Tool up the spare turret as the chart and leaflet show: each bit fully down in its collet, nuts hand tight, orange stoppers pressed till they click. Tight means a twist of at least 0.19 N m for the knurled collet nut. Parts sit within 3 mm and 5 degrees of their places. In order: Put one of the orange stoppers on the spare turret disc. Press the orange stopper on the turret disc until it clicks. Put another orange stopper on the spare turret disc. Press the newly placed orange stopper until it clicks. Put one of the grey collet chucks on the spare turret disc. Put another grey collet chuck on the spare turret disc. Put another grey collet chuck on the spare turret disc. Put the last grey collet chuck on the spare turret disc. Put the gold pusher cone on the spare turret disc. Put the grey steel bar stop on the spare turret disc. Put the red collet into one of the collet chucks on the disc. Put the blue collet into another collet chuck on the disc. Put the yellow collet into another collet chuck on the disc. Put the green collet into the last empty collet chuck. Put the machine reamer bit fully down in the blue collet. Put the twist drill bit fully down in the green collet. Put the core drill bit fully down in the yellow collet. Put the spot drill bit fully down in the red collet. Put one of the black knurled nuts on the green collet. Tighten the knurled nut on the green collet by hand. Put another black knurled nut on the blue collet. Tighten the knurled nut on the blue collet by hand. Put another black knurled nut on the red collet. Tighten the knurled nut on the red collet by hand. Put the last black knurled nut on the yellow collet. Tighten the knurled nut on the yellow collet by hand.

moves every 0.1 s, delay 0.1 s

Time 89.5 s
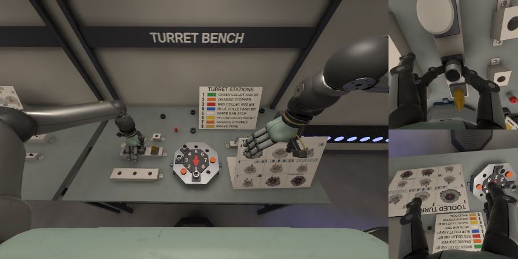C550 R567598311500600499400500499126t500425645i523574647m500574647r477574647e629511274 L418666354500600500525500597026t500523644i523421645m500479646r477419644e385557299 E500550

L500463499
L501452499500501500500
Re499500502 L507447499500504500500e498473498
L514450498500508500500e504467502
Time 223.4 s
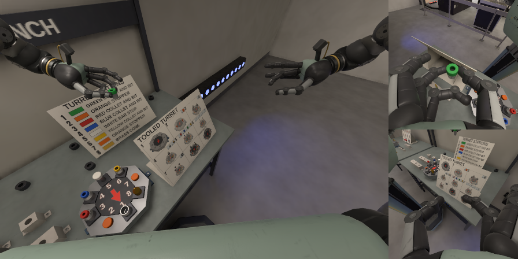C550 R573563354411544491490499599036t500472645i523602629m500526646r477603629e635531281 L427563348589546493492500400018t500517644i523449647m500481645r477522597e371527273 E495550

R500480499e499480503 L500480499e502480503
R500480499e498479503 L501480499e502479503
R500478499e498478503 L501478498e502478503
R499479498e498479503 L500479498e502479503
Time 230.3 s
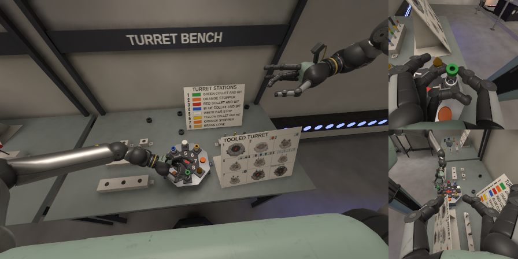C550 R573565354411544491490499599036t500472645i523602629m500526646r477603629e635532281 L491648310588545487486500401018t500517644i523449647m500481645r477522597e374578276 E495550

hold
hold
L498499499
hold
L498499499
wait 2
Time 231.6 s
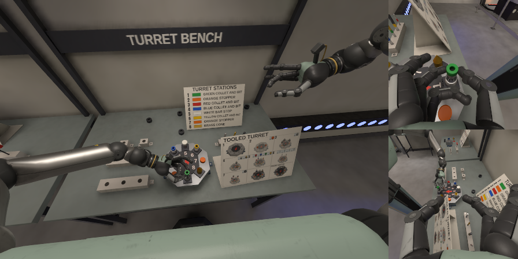C550 R573565354411544491490499599036t500472645i523602629m500526646r477603629e635532281 L490649311588546488486501401018t500517644i523449647m500481645r477522597e374578276 E495550

L499503499501500501500
L499503499
L499504498e502498504
L499505498e503500504
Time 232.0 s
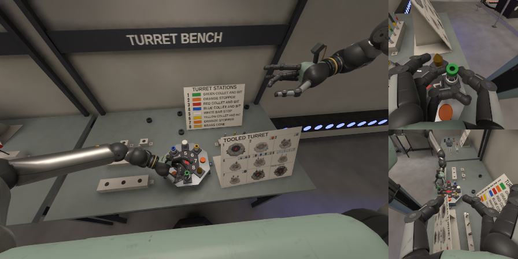C550 R573565354411544491490499599036t500472645i523602629m500526646r477603629e635532281 L490651311587547488486501401018t500517644i523449647m500481645r477522597e374578276 E495550

L499504500
L499504499
L499504499
L499504498
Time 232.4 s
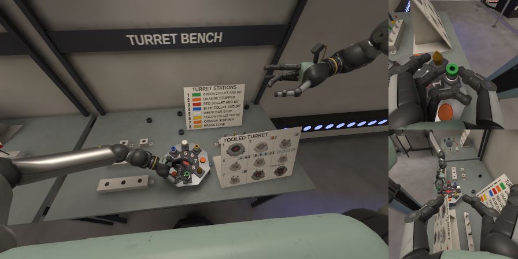C550 R573565354411544491490499599036t500472645i523602629m500526646r477603629e635532281 L490653311587547488486502401018t500517644i523449647m500481645r477522597e375579277 E495550

L499504498
L500504499
L500505499
L499505499
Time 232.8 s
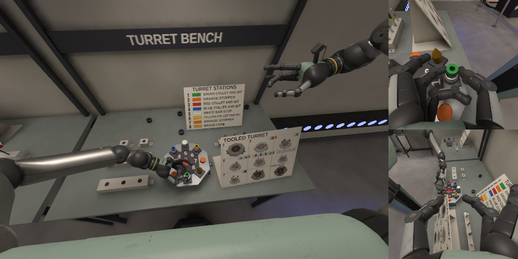C550 R573565354411544491490499599036t500472645i523602629m500526646r477603629e635532281 L490655311587547488486501401018t500517644i523449647m500481645r477522597e376580277 E495550

L499504499
L499503499
hold
hold
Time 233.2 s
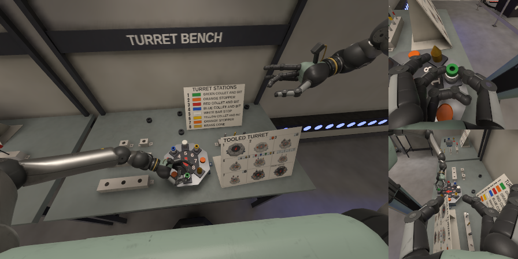C550 R573565354411544491490499599036t500472645i523602629m500526646r477603629e635532281 L490657311587547488486502401018t500517644i523449647m500481645r477522597e376581277 E495550

Lt500510500m500501498
Lt500517500m500489500
Lt500519499m500489499
Lt500512499m500487500
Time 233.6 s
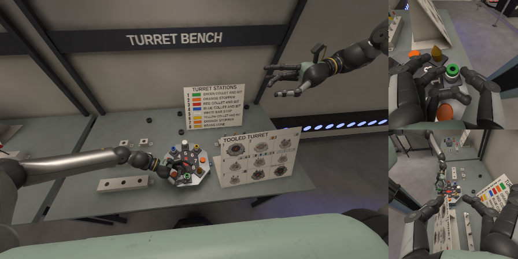C550 R573565354411544491490499599036t500472645i523602629m500526646r477603629e635532281 L490657311587547488486501401032t500526644i523449647m500476644r477522597e376581277 E495550

Lt500501500m500497501
Lt500495501m500502502
Lm500505502
Lt500496501
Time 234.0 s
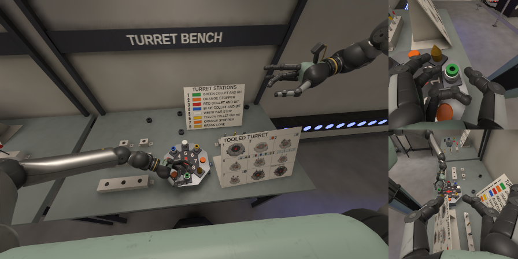C550 R573565354411544491490499599036t500472645i523602629m500526646r477603629e635532281 L490657311587547488486501401041t500530644i523449647m500471646r477522597e376581277 E495550

Lt500498501
hold
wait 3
L499499499500501500500
hold
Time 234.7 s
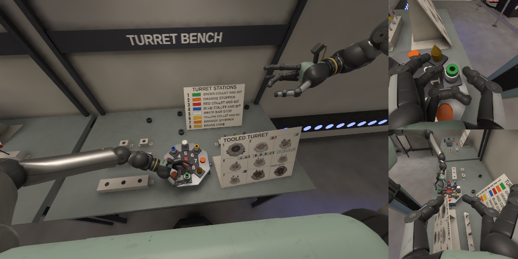C550 R573565354411544491490499599036t500472645i523602629m500526646r477603629e635532281 L490657311587547488485501401037t500528645i523449647m500474646r477522597e376581277 E495550

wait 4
Rt500498501m500502501
Rt500486505m500514504
Rt500473505m500531504
Rt500462501m500541500
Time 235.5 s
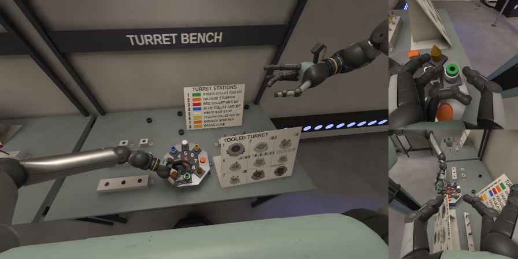C550 R573565354411544491490499599043t500469646i523602629m500530648r477603629e635532281 L490657311587547487485501401037t500528645i523449647m500474646r477522597e376581277 E495550

Rt500466497m500534496
Rt500477496
Rt500486496
hold
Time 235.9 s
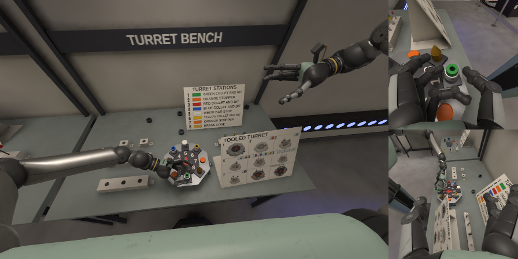C550 R573565354411544491490499599122t500432647i523602629m500571648r477603629e635532281 L490657311587547487485501401037t500528645i523449647m500474646r477522597e376581277 E495550

hold
R496508501501498496500t500501499m500497500 L495483500
R493517504501495493500t500506500m500493500 L487468501
R491521505501494491500t500509500m500491500 L470470504
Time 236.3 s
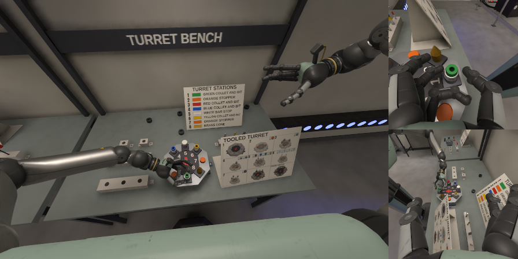C550 R572567355412547490487498599126t500427645i523602629m500572647r477603629e633530284 L488652311587547488485502401036t500528645i523449647m500474646r477522597e373577275 E495550

R490522505502494491500t500510500m500490500 L455479506500501499500e481476483
R490523505502494491500t500509499m500490499e484488518 L448485507
R491523505503494490500t500507499m500490499 L447489507
R492523506503494490500t500506500m500490500 L446492507
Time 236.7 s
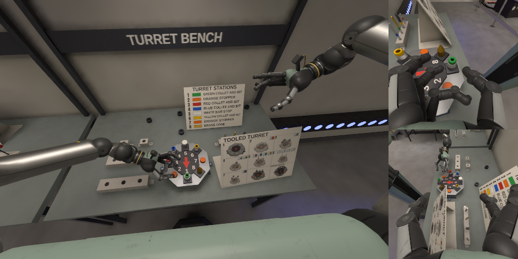C550 R569578357421558483478498597102t500439645i523602629m500558647r477603629e627525291 L470644313587547487485502401036t500528645i523449647m500474646r477522597e366568266 E495550

R492524506503494491500t500506500m500489500 L446492508
R491524506503494491500t500507499m500489498 L446493508
R491524506504493490500t500508499m500488493 L446493508
R491524505504493491500t500508499m500489489 L447493507
